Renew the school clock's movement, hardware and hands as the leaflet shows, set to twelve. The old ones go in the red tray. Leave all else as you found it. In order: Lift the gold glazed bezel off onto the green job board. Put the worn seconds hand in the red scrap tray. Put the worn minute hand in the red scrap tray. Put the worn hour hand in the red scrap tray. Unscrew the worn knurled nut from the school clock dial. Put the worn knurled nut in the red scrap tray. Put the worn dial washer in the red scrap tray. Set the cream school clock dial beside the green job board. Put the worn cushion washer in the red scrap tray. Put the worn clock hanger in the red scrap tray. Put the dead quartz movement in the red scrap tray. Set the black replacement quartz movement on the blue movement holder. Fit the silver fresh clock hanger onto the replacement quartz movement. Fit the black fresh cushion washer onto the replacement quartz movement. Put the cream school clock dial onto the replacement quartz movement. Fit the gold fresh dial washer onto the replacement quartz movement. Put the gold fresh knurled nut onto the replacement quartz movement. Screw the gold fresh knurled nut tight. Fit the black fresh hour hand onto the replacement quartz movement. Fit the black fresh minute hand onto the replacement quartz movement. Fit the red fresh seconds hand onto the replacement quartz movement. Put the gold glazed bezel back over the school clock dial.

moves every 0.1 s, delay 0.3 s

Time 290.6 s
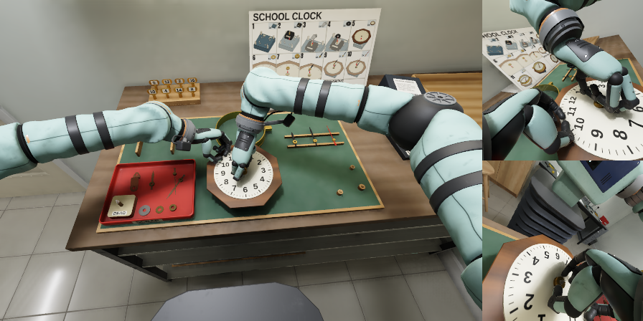C555 R503612321499600499464499407010t515524590i515556591m506536562e573557309 L490613332539587469437501423000t515469591i515452592m505463562e399560286 E495546

R501498499500501499500t500499500i501496500e498496501
R501498499500503500500t500503499i500498499
Rt500505499i500497499m500500498
R501499499501512500500
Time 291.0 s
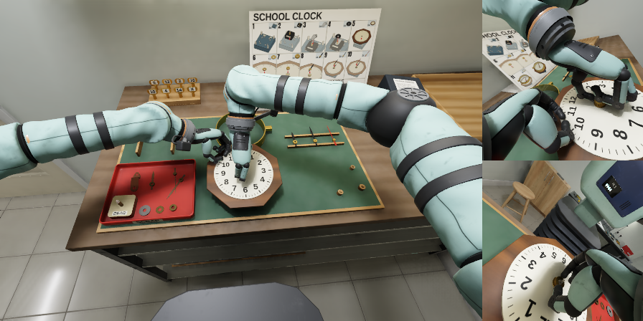C555 R503612321500600499491499400008t514524590i515552591m506536562e564556311 L490613332539587469437501423000t515469591i515452592m505463562e400560286 E495546

R500499499501532500500m500500497
R501499500500546500500i501497499
R501500501500550500500m500500498
R501500500500551501500i501496498e540497488
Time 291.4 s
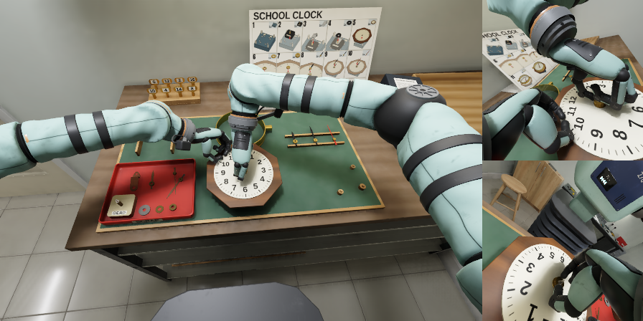C555 R503612321500600500474500403006t514525590i515551591m506536560e567555311 L490613332539587469437501423000t515469590i515452592m505463562e400560286 E495546

R501500500500552501500
R502500501500552501500
R502500501500551501500
R502500500500548501500
